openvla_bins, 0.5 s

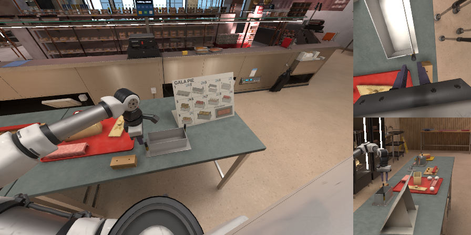R -166 102 552, 1 72 69, 22 67 -71, 26. Base. Camera 1439, 0 -73 -69

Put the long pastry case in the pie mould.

106 122 134 128 124 125 59 128 128 128
